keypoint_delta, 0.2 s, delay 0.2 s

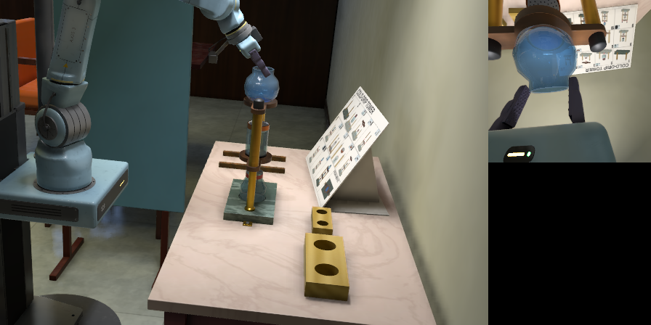R 66 320 1604, 60 80 10, -17 0 99, 65. Camera 702, 3 35 94, 100 -7 0

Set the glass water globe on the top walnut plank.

R499480503
